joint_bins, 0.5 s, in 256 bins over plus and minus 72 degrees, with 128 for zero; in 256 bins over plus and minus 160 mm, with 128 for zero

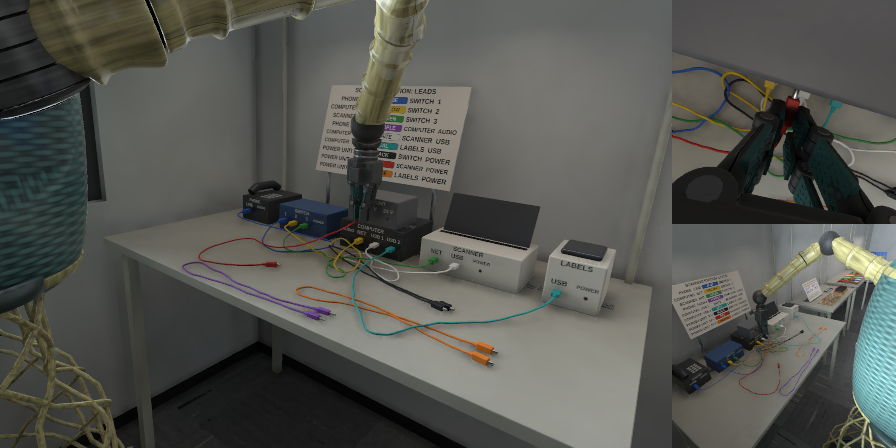R joints 114 23 40 89 -62 -54 43, 823 -136 903, 0 0 -100, 6 -100 0, 11. Torso joints 683. Base. Camera -68 -806 1188, 73 62 -27, 66 -75 4

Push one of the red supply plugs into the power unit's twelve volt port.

127 127 128 124 129 127 126 0 128 128 128 128
